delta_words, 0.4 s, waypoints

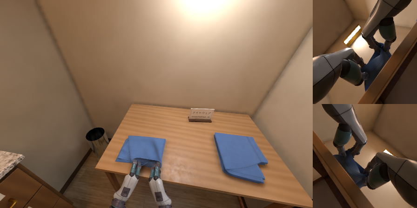R 8 683 327, 8 20 98, -37 -90 22, 0, tips 21 54 151, 28 74 155, 5 67 153. L -122 686 340, 6 24 97, -41 89 -20, 0, tips 24 -56 150, 32 -74 155, 6 -69 153. Base. Head 0 36. Camera 732, 0 58 81, 100 0 0

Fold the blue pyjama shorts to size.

R left 1 down 1 near 3 tipaway 1t504525489i501476491m501493497 L near 2 tipaway 1t501479490i498523491m501507497
